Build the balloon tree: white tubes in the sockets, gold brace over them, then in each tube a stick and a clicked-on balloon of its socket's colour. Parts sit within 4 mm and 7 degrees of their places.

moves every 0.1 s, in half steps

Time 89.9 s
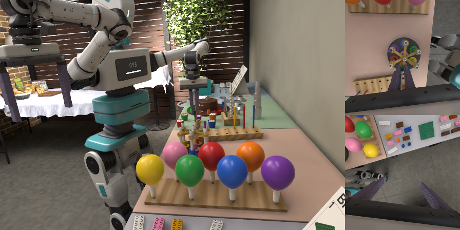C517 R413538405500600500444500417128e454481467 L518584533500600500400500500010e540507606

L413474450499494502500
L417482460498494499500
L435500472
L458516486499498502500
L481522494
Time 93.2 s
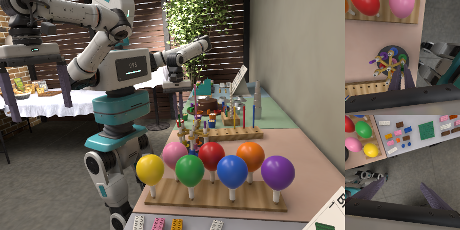C517 R413538405500600500444500417128e453482467 L500586525500600499400500496010e539505589

hold
hold
L498500499
hold
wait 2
L500510500
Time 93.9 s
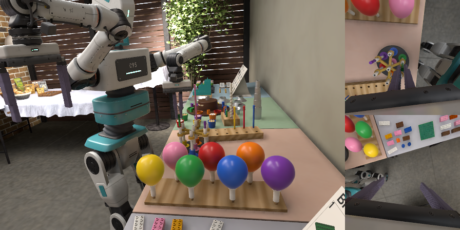C517 R413538405500600500444500417128e453482467 L500586525500600500400500496010e539505588

L500522500
L500528500
L500528500
L500528500499500497500
L500524500
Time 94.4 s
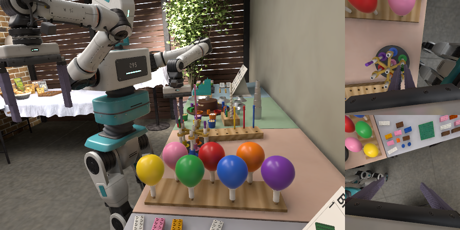C517 R413538405500600500444500417128e453482467 L500592525500600500400500496010e539508587

L500514500
hold
hold
L500488500
L500476500
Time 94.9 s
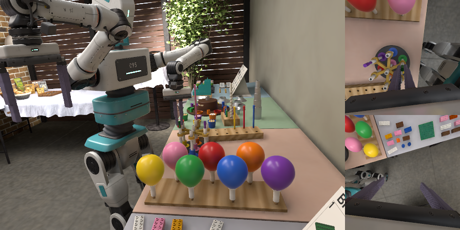C517 R413538405500600500444500417128e453482467 L500594525501600499400501496010e539509587

L500470500
L500470500501500503500
L500470500
L503474499
L502484501
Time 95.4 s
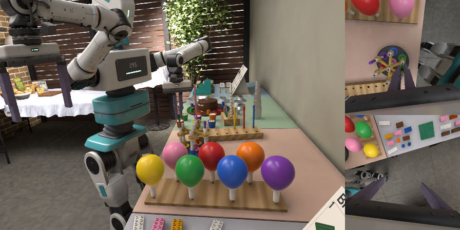C517 R413538405500600500444500417128e453482467 L500585525500600500400500496010e539505588

hold
hold
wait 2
L498504499
L498508499
L500510500498500499500
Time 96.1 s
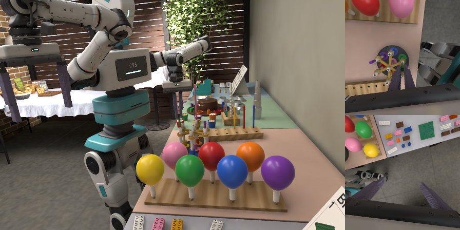C517 R413538405500600500444500417128e453482467 L500586525500600500400500496010e539505588

L499512502
L499516502e497498495
L500522500e498500493
L500524500e500508494
L500524500e502516494
